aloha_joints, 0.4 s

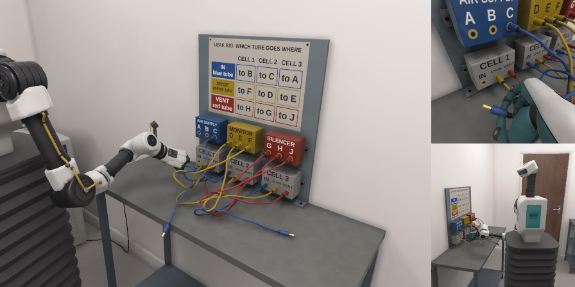R joints -2 18 103 -10 -57 88, 493 -370 76, 55 25 -80, 42 -91 0, 3, tips 18 33 107, 20 56 109, 6 45 63, -10 43 56, -22 42 51. Torso joints 443. Base. Camera -557 -994 636, 86 37 -36, 40 -91 1
[-0.030, 0.309, 1.792, -0.174, -1.002, 1.536, 0.03, 0.018, 0.033, 0.107, 0.020, 0.056, 0.109, 0.006, 0.045, 0.063, -0.010, 0.043, 0.056, -0.022, 0.042, 0.051, 0.443, 0.000, 0.000, 0.000]

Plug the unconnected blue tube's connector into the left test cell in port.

[0.101, 0.177, 1.620, -0.468, -1.103, 1.812, 0.00, 0.018, 0.041, 0.102, 0.021, 0.043, 0.102, 0.006, 0.044, 0.063, -0.011, 0.043, 0.055, -0.021, 0.041, 0.052, 0.443, 0.000, 0.000, 0.000]
